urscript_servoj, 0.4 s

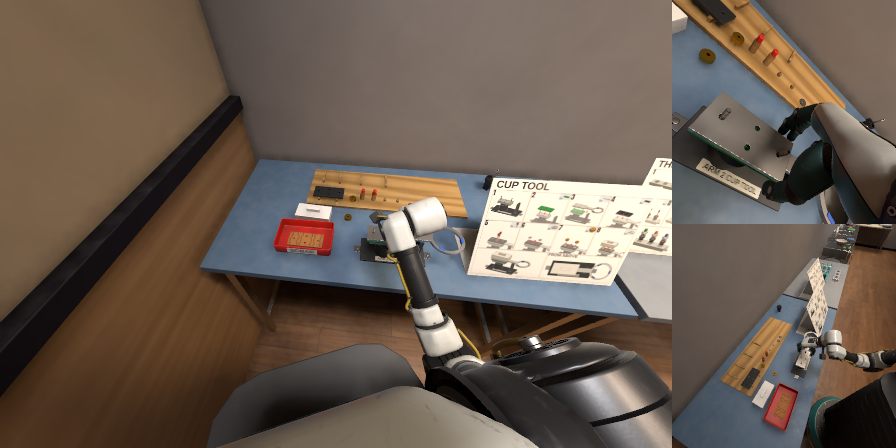R joints 5 13 119 -5 -92 22, 426 -330 101, -4 -8 -100, 93 -38 0, 62, tips 15 7 124, 24 85 125, 7 85 126, -10 42 57, -22 41 52. Torso joints 444. Base. Head -15 50. Camera 65 -24 663, 62 -17 -77, -26 -97 0
servoj([0.0822, 0.2264, 2.0827, -0.0951, -1.5997, 0.3769])
rq_move(89)
set_thumb([0.015, 0.007, 0.124])
set_index([0.024, 0.085, 0.125])
set_middle([0.007, 0.085, 0.126])
set_ring([-0.010, 0.042, 0.057])
set_little([-0.022, 0.041, 0.052])
set_torso([0.444])
set_base([0.000, 0.000, 0.0000])
set_head([-0.2629, 0.8723])

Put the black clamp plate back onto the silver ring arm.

servoj([0.2061, 0.2308, 2.1165, -0.0731, -1.7484, 0.3484])
rq_move(78)
set_thumb([0.015, 0.006, 0.124])
set_index([0.024, 0.087, 0.125])
set_middle([0.007, 0.088, 0.126])
set_ring([-0.010, 0.041, 0.064])
set_little([-0.022, 0.041, 0.058])
set_base([0.000, 0.000, -0.0007])
